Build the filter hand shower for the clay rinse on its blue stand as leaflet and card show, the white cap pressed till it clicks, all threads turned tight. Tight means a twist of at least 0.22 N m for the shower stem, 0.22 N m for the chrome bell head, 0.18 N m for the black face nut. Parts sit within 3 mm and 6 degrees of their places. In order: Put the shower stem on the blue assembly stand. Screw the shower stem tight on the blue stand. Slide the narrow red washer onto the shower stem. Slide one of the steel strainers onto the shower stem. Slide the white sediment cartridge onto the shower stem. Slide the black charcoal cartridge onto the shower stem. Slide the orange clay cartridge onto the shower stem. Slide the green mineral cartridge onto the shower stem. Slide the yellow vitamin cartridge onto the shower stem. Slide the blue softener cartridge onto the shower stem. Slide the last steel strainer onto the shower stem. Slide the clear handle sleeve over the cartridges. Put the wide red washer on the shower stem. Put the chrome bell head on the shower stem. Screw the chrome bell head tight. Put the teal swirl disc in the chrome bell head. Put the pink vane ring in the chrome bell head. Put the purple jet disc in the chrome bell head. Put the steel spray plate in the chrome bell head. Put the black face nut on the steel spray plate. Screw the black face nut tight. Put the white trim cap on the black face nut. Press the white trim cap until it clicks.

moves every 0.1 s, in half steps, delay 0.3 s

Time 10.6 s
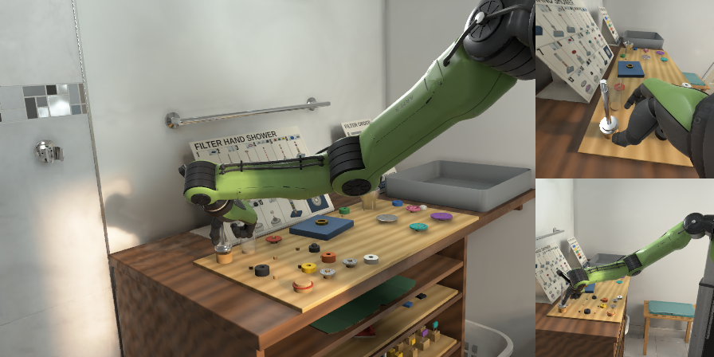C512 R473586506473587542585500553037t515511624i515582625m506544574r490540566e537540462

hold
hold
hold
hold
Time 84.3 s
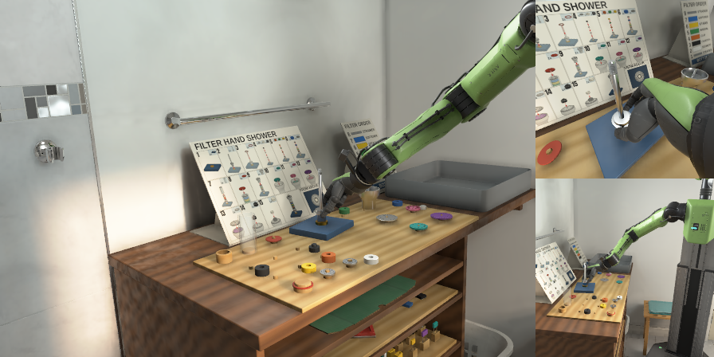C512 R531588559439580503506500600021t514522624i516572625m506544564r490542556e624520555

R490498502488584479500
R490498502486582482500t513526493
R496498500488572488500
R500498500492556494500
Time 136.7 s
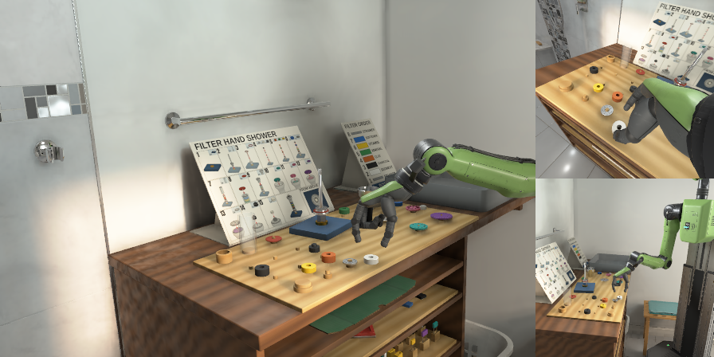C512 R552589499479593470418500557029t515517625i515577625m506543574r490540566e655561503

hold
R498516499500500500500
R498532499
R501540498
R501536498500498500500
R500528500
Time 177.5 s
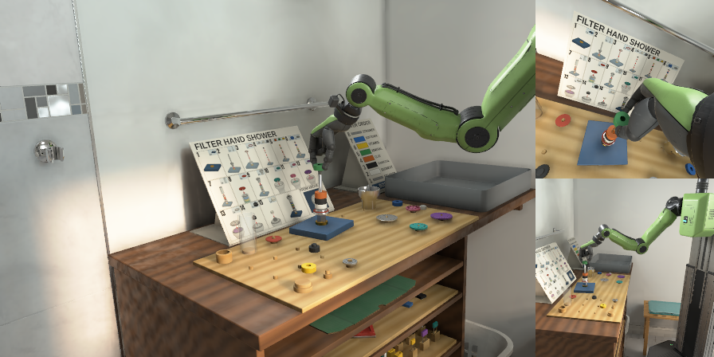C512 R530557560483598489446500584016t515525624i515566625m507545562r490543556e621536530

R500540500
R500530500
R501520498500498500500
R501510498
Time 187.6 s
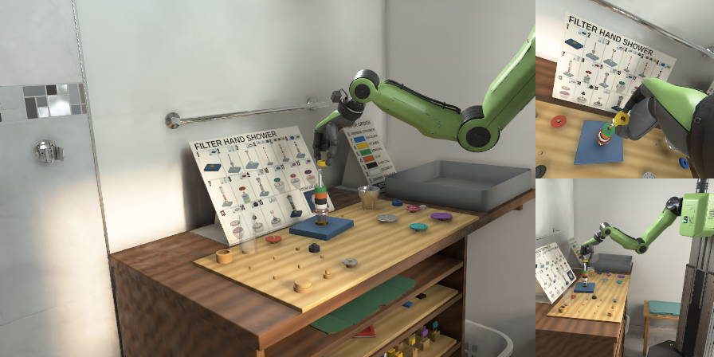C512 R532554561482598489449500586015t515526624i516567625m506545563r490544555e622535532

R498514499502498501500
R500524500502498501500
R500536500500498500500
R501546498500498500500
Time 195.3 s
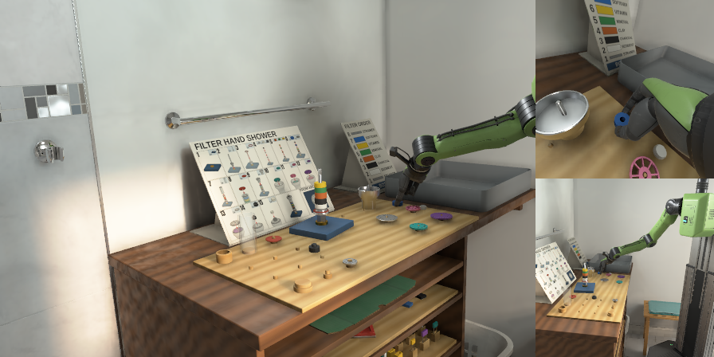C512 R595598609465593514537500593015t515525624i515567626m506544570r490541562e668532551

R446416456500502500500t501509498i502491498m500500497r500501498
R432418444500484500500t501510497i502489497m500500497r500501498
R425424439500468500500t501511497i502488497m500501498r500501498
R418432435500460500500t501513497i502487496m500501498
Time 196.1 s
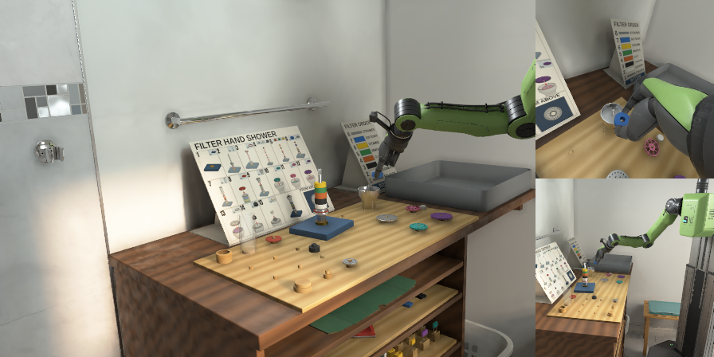C512 R574569592464593511528500596015t516525624i516566625m507545564r490542557e659532551

R407456426500456500500r500499501
R409462426500458500500
R414470431500462500500
R428480442499468502500
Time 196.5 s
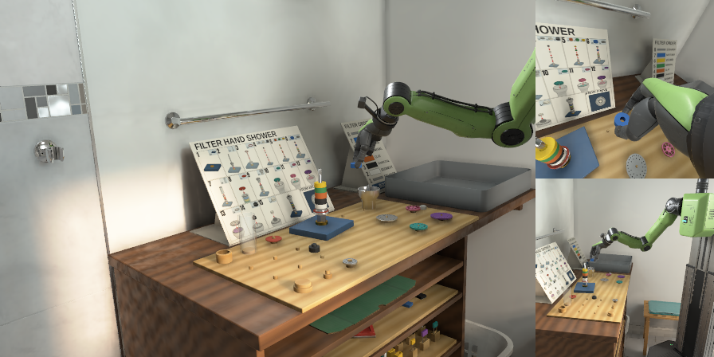C512 R556559577463593499496500600016t515525624i515567626m507545564r490543557e648536545

R449490459499478502500
R471498477500488500500i501492498m500500501
R489502490500494500500i501493498
R497500496
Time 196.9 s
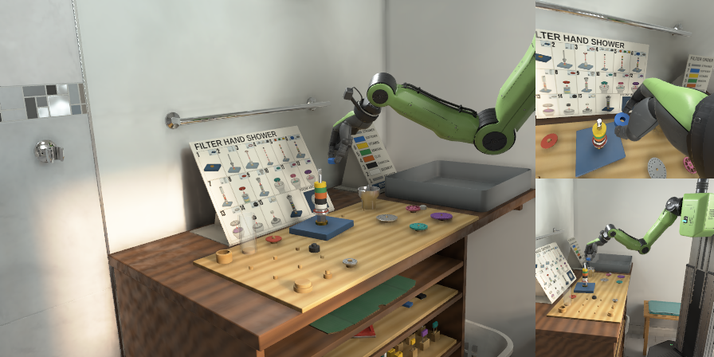C512 R540553564464593489471500596016t515525624i515567626m507545564r490542557e633538536

hold
hold
hold
hold
hold
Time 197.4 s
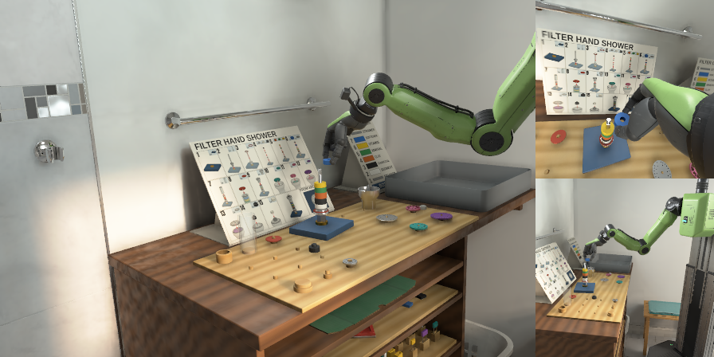C512 R537553562465593488467500595016t515525624i515566625m507544565r490542557e630538534

R488500497500498500500
R479502492500494500500
R471502490500492500500
R471504490500492500500
R478506491500494500500
R489508495500496500500
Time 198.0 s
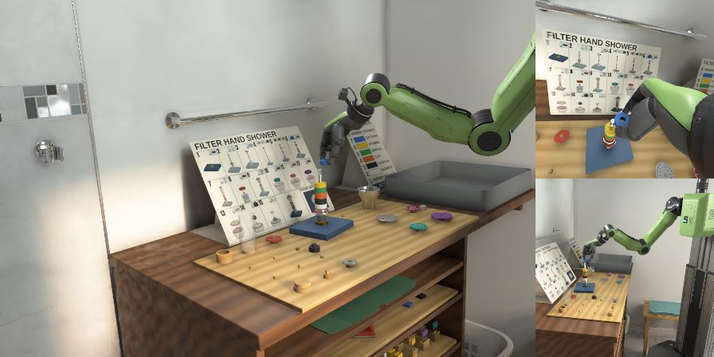C512 R535554561465593487465500594016t515525624i515566625m507545565r490542557e629538533

R496508498
R500512500501498503500
R500522500
R500530500500498500500
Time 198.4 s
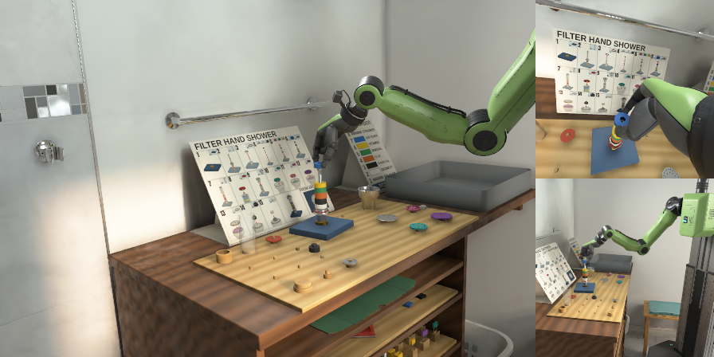C512 R531555560466593485461500592016t515525624i515566625m507545565r490542557e625538531

R500534500
R500534500500498500500
R500526500500498500500
R501518498
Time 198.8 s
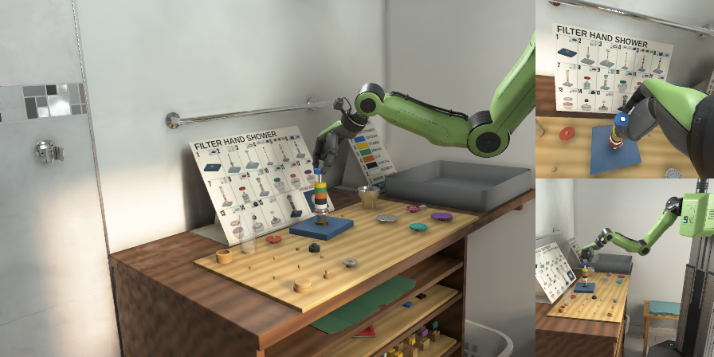C512 R531560560466593485460500592016t515525624i515566625m507545565r490542557e627538530

hold
hold
hold
R500500500t500503499i501497499
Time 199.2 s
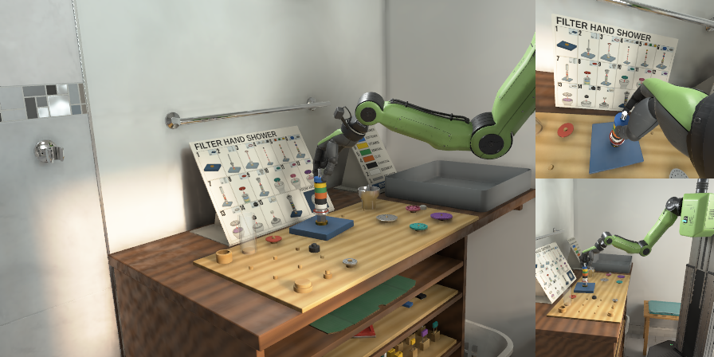C512 R531565560466593484459500591016t515525624i515566625m507545565r490542557e628539529

Rt501500500i500499500
Rt500498500i500502500
Rt500497500i500503500
Rt500496500i500504500
Rt500495500i500506500m500500502r500499502
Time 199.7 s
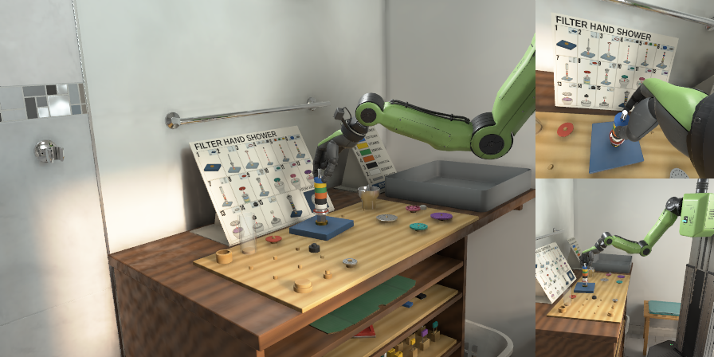C512 R531565560466593484459500591017t515524624i515567625m507545565r490542557e628540529

Rt500497500i500505500m500499505r500499505
Rm500500506r500499506
Rm500500506r500499506
Rm500500504
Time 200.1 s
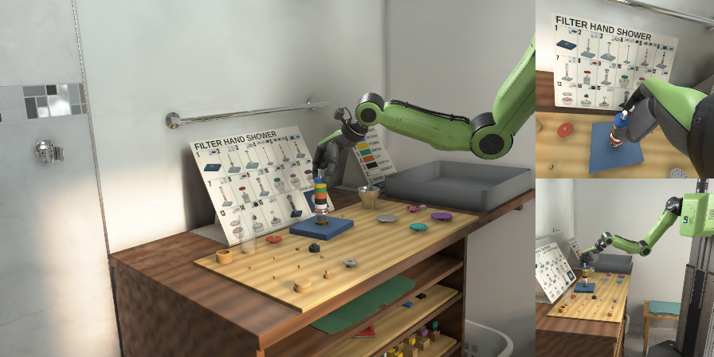C512 R531565560466593484459500591024t516519624i515573625m507544566r490541558e628540529

Rm500499503
Rr500500501
hold
hold
R520496505500504500500t500498500i500503500
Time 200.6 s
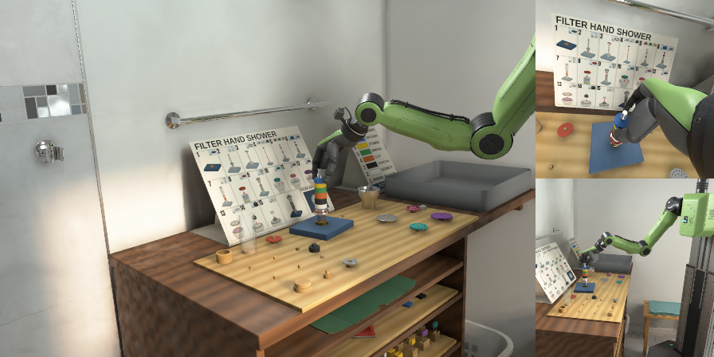C512 R531565560466593484459500591025t515519624i515575625m507543574r490540565e628540529

R542492510500510500500
R572500502500512500500i500502500
R591512487500510500500
R592532458500498500500
R575550434500484500500
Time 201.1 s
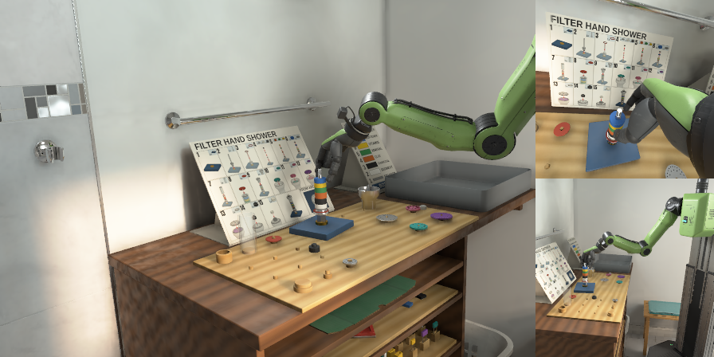C512 R533565560466593485461500592027t515518624i515576625m507543574r490540566e632540531

R554564417500474500500
R539570412500468500500
R525568417500470500500
R516564426498474499500
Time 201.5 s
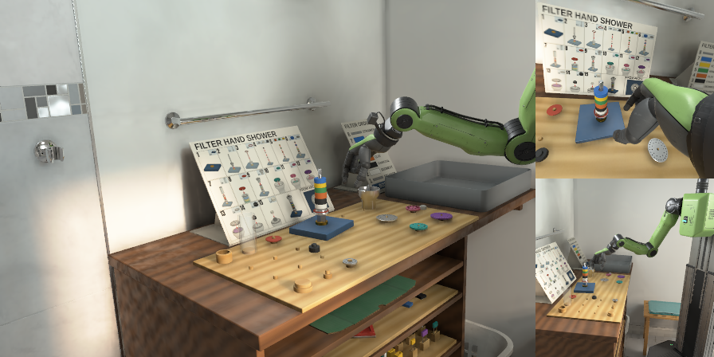C512 R552570554465593486461500592028t515517624i515577625m507543574r490540566e651545531

R509550446500480500500
R503536466500488500500
R502520483
R501508494500498500500
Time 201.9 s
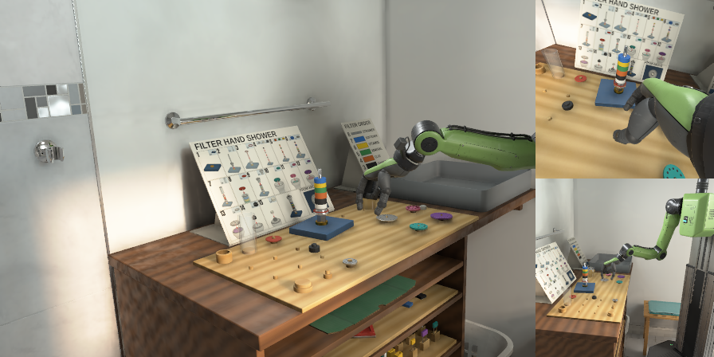C512 R559584537469593479443500582028t515517624i515577625m507543574r490540566e662549519

R501500498
hold
hold
hold
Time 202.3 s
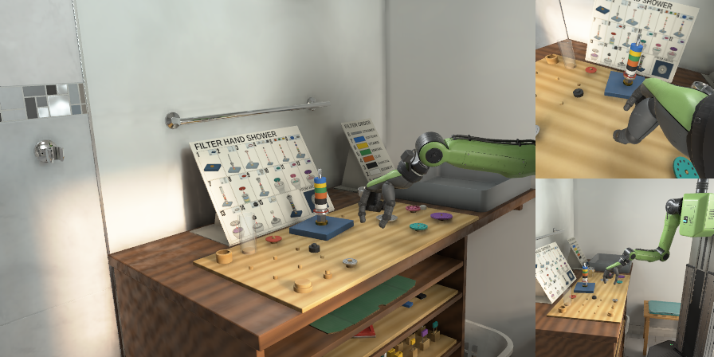C512 R559589533470593477438500579028t515517624i515577625m507543574r490540566e663550516

B500500504
B500500516
B500500535
R497500496 B500500552
B500500563
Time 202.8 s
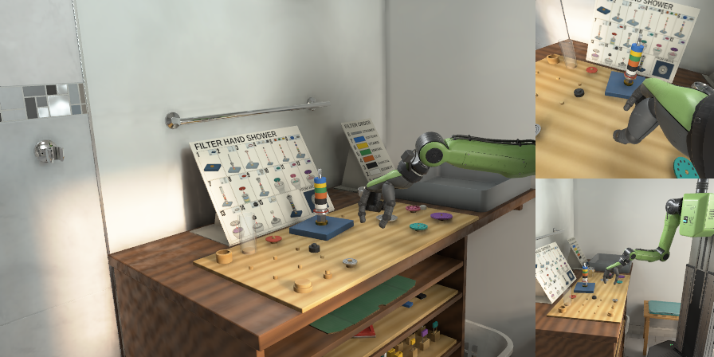C512 R559589532470593477438500578028t515517624i515577625m507543574r490540566e663550516

B500500567
B500500564
B500500556
B500500543
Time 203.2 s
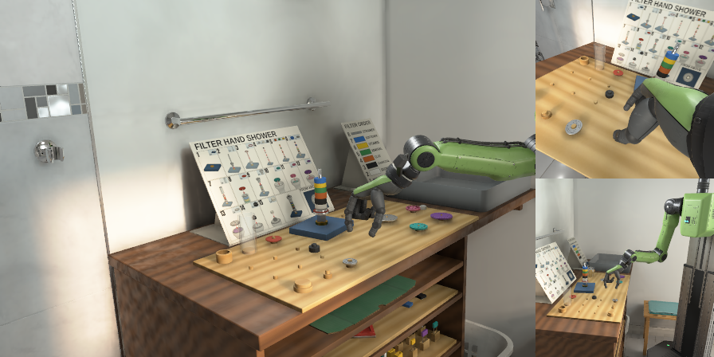C512 R548589514474593472426500568028t515517624i515577625m507543574r490540566e654551514

B500500526
hold
R501500503
hold
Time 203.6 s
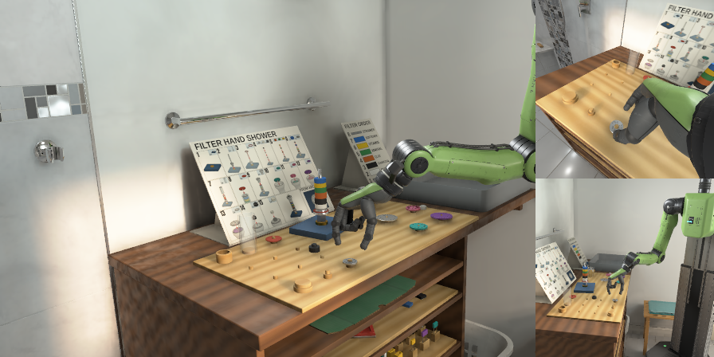C512 R540589495479593469417500556028t515517624i515577625m507543574r490540566e644551511

hold
hold
hold
hold
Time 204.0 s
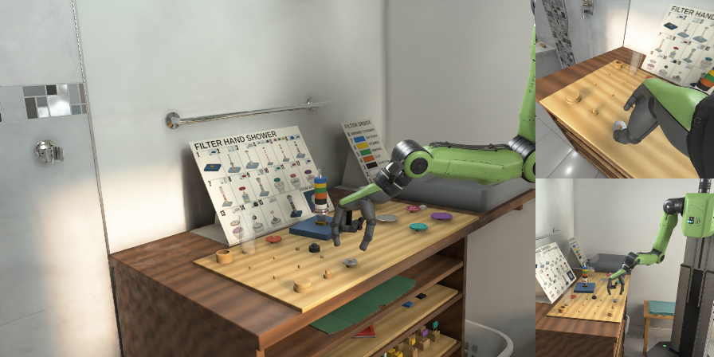C512 R539589495479593469417500555028t515517624i515577625m507543574r490540566e643550511

hold
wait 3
R500514500502498501500
R500530500502496501500
R501540498501494503500
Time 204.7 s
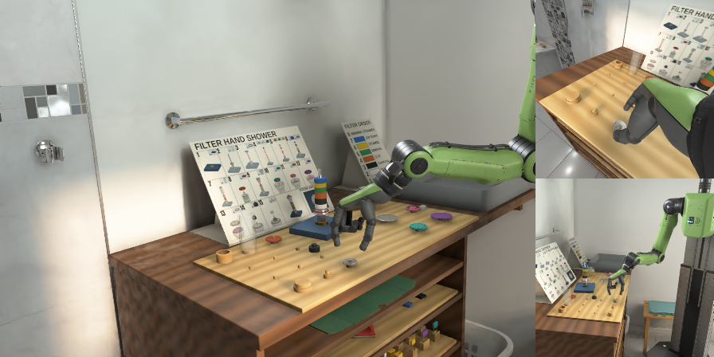C512 R539589495479593469417500556028t515517624i515577625m507543574r490540566e643551511

R499538497501494503500
R498528499
R497518501
hold
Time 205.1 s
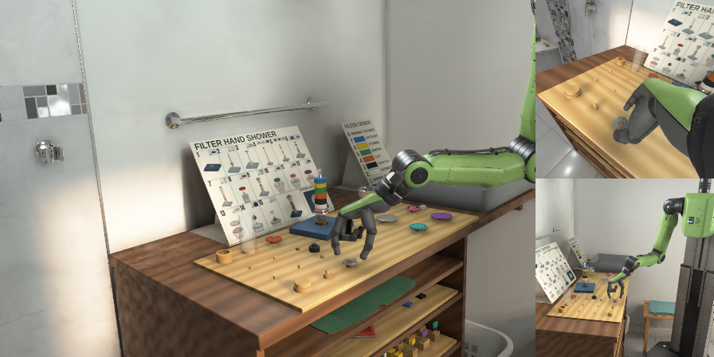C512 R539595495479593469415498553028t515517624i515577625m507543574r490540566e644551510

hold
hold
R502500501
Rt500504500i500496500
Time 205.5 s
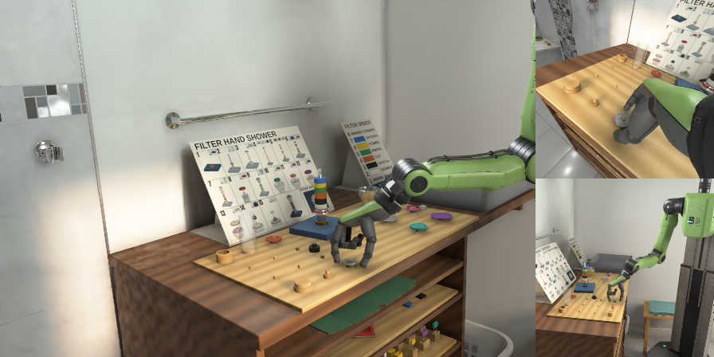C512 R539598495479593469415498552028t515517624i515577625m507543574r490540566e644551509

Rt500505500i500495500
Ri500495500
Rt499504500i500495500
Rt499503500i500495500
Rt500503500i500495500
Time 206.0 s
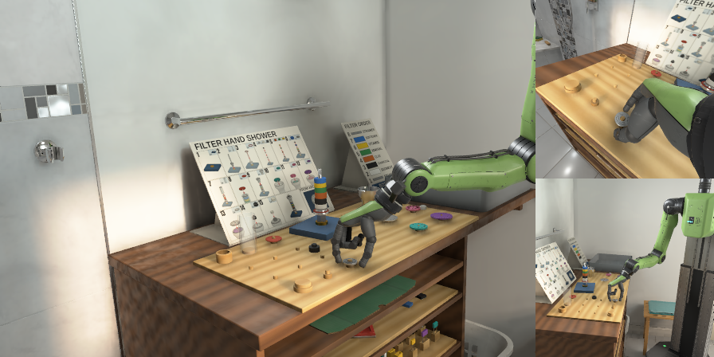C512 R539598495479593469415498552024t515519624i515574625m507543574r490540566e644551509

Rt500504500i500495500
Rt500504500i500495500
Rt500501500i500499500
Rt501503499i501495498
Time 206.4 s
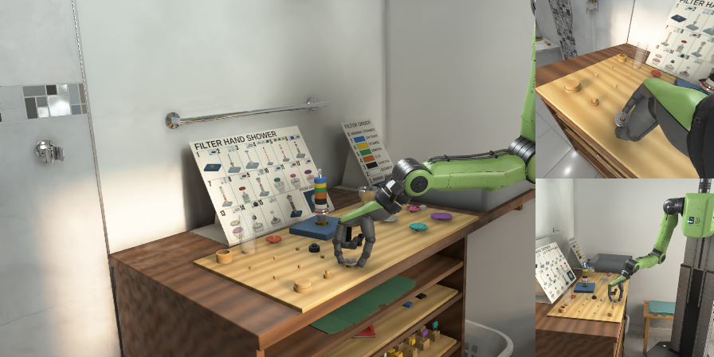C512 R539598495479593469415498552017t515524624i515568626m507543574r490540566e644551509

Rt501508498i502491497m500500498r500500498
Rt501511498i502487497m500500497r500500497
R501498498
R500484500498502499500i501489498m500500497r500500497
R500466504497508496500i501489497m500500497r500500497
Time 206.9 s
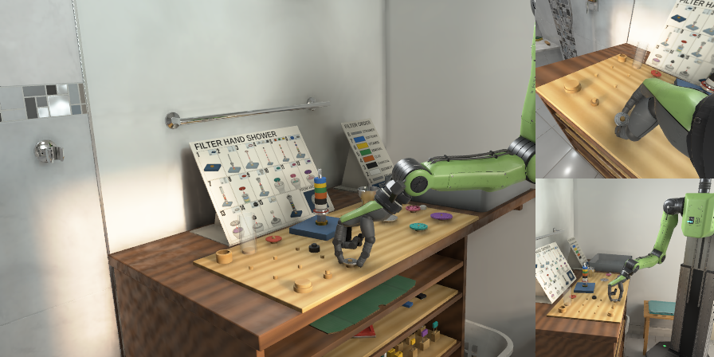C512 R539598495479593469415498552015t515525624i515567625m507543574r490540565e644551509

R499444533497518496500m500500497
R499428566499526497500t501510497m500500497r500501497
R500424591500534500500
R501426603500542500500t501511497m500500497r500501497
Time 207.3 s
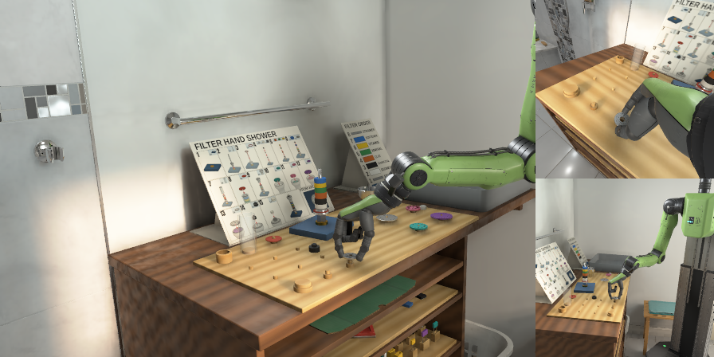C512 R539595495479593469416499554015t515525624i516566626m507543570r490540561e644551510

R501432603500546500500
R499436598500548500500m500500497r500501498
R498444590501550498500
R498448586501550498500
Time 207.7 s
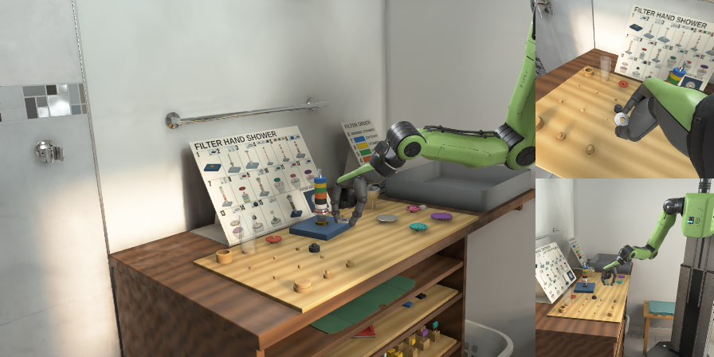C512 R539578515472593475434500575015t515525624i515566625m507543566r490541558e641546525

R498452581500550500500m500501499r500501499
R500456578500550500500
R501460576501550498500
R500462573501548498500
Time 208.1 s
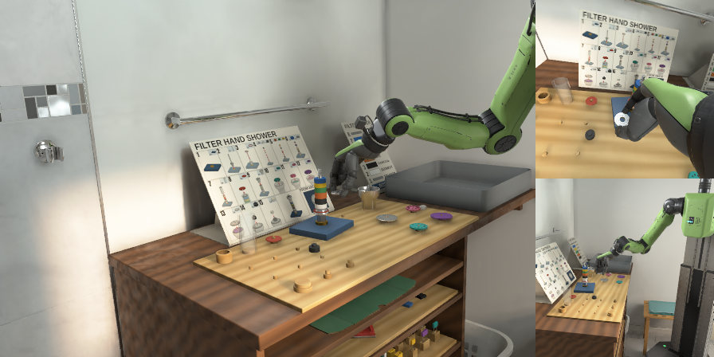C512 R538567533465593486464500593015t515525624i515566625m507543564r490542556e635538537

R498466568500546500500
R500470560500540500500
R501480547501530498500
R501490534501520498500
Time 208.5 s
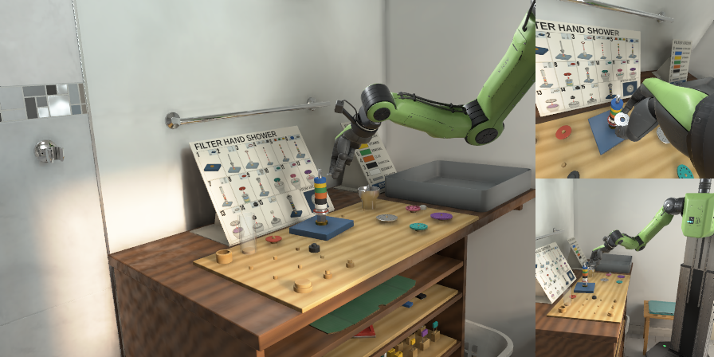C512 R538559549462593499499500600015t515525624i515566625m507544563r490543556e627533542

R502496519500510500500
hold
hold
R502500501500500500500
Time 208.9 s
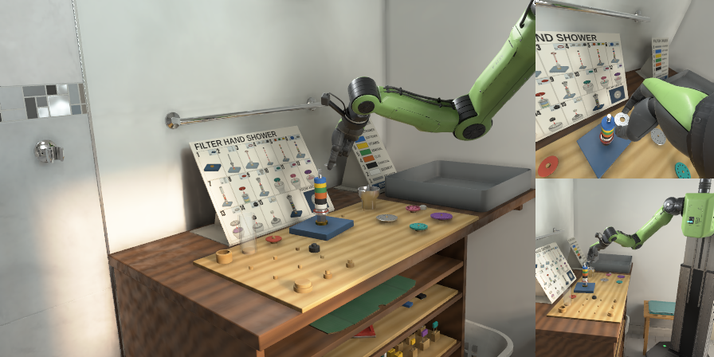C512 R538556558464593507519500598015t515525624i515566625m507544563r490543556e621530543

hold
R500500500
hold
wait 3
R499500497
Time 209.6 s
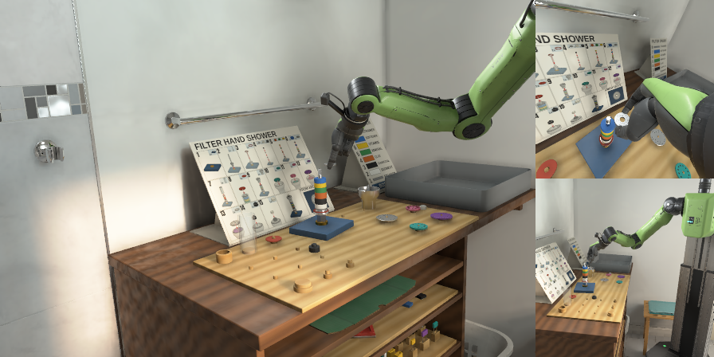C512 R538555558463593507520500598015t515525624i515566625m507544563r490543556e621529544

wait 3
R488500501500496500500
R478500505500490500500
R471502506500488500500
R471504506500488500500
R479506503500492500500
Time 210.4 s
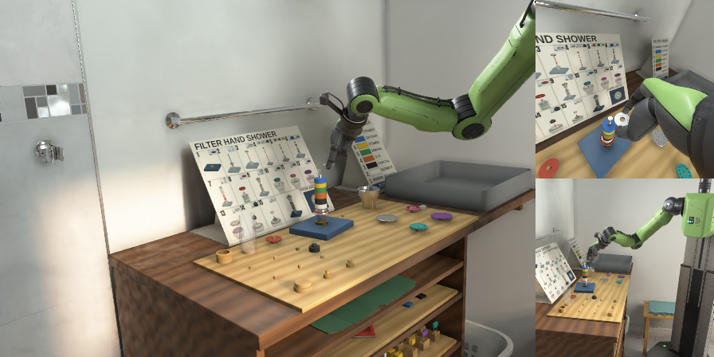C512 R536555558463593506518500598015t515525624i515566625m507544563r490543556e621529543

R488508501500494500500
R496510500
R500512500500496500500
R500510500
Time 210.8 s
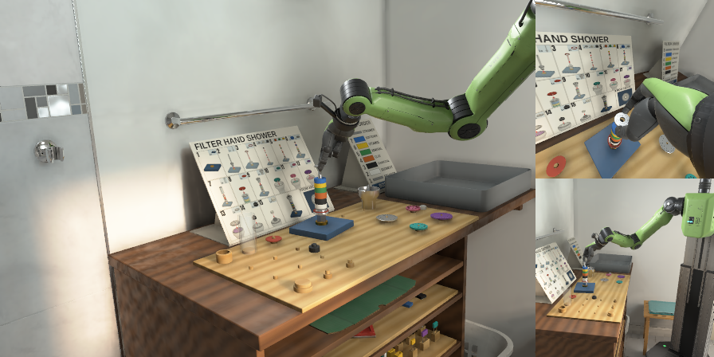C512 R531557559463593504511500599015t515525624i515566625m507544563r490543556e618529542

hold
hold
hold
R501494498
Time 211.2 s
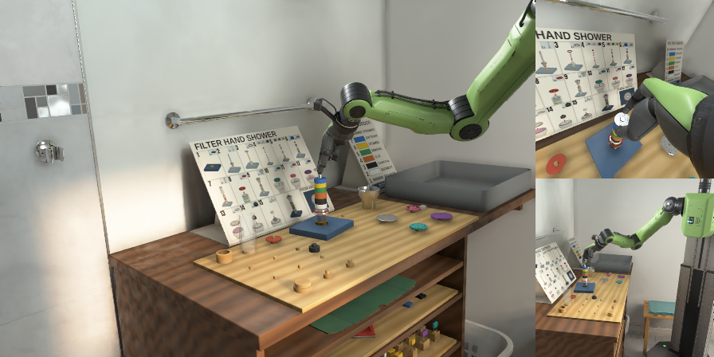C512 R531559559463593503508500600015t515525624i515566625m507544563r490543556e619530542

R501488498500502500500
R500484500499504502500
R500484500
R500490500500502500500
